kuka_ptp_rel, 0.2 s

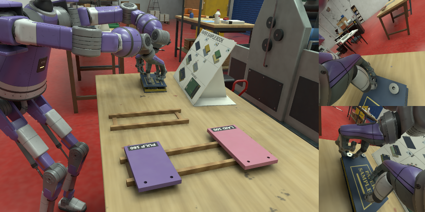R joints 114 0 -96 77 -103 47 -163, 499 214 45, 0 1 -100, 41 91 1, 45, tips 15 16 124, 21 76 126, 4 77 125, -12 78 122. L joints 129 53 -116 95 109 -106 -157, 412 316 47, 0 0 -100, 96 -28 0, 13, tips 15 -32 124, 23 -61 125, 6 -59 125, -10 -43 56. Torso joints 394. Base. Camera 846 -886 419, -25 88 -41, 96 29 3

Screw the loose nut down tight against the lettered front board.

R: GRIP(45.4)
R: SET_thumb({thumb_x 0.3, thumb_y 0.8, thumb_z 1.0})
L: PTP_REL {A1 -0.23, A2 0.17, A3 0.08, A4 -0.31, A5 0.54, A6 0.11, A7 0.75}
L: GRIP(0.0)
L: SET_thumb({thumb_x 0.3, thumb_y 3.4, thumb_z 0.2})
L: SET_index({index_x 0.8, index_y -1.9, index_z 0.2})
L: SET_middle({middle_x 0.0, middle_y -2.7, middle_z 0.1})
